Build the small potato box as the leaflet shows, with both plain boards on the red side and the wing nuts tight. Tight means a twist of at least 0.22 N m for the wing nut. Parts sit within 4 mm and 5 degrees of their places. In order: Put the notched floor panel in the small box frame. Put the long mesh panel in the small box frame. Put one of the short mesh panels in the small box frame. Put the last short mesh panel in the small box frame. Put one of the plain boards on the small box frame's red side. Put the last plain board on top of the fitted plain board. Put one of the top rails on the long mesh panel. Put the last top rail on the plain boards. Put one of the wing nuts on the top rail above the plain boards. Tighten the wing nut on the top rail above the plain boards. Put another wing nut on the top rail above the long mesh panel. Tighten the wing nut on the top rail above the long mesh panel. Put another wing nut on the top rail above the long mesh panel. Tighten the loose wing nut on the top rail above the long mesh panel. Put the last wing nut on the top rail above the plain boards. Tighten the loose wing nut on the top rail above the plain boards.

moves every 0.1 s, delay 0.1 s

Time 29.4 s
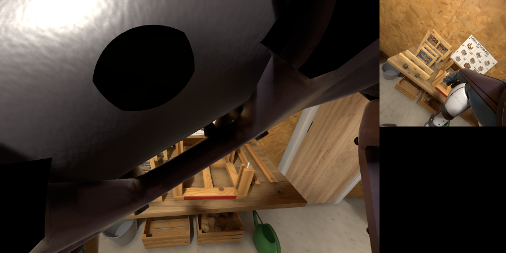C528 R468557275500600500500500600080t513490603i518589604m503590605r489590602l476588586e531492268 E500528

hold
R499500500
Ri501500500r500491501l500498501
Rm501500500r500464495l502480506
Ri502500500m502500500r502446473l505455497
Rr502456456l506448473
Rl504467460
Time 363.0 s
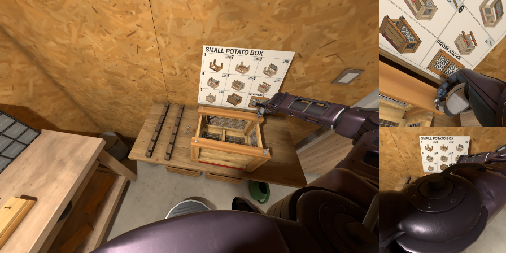C555 R595630363500600500550500587012t510526603i519549604m506553605r492534550l482533545e605557284 E489554

R500500498500502500500t503500501i501501501
Rt503499501m499498500r500501501l500500501
Rr500500502l500499502
R500499498500501500500l500499502
R500499499500506500500i500501500r500500502l500500502
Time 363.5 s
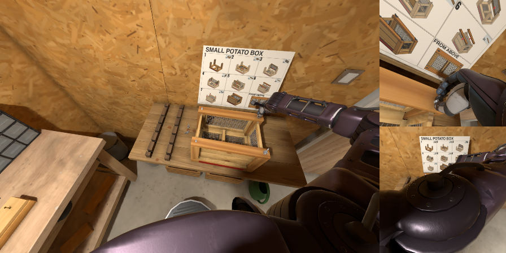C555 R595630363500600500551500586014t511525604i520550605m505554606r492534552l482533547e605557284 E489554

R501499499500512499500t503500500m500498499
R501499499500515499500r500500502l500500501
R501500499499515500500
R500500498500515500500l500499501
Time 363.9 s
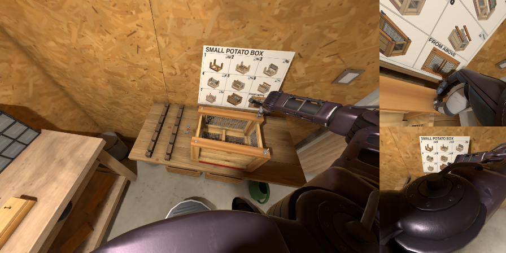C555 R595630363500600500567500574016t511524604i520551605m506554605r492534554l482533548e603558287 E489554

R500499498500515500500t503501500
R500499498500515500500
R501499498500515499500
R501499498500514499500t503501500i500504500m499500500
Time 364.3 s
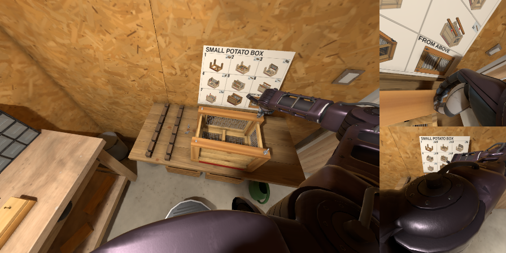C555 R595630363500600500580500560016t510523604i520551605m506554606r492534554l482533549e600559291 E489554

R501499498500515500500
R501499498500515500500i500503500
R501500497500515500500
R500500497500515500500e491499511
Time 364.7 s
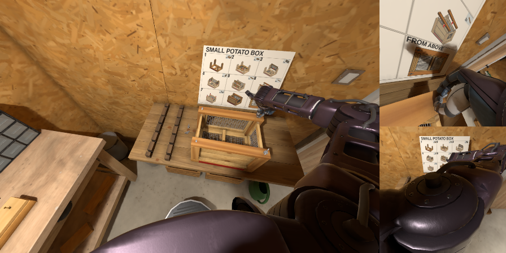C555 R596630363500600500591500542019t508522604i520554605m506555606r492534554l482533549e597560294 E489554

R501500497499515499500
R501499497499515499500e489496513
R500499497500515500500
R501499497500511500500e492497509
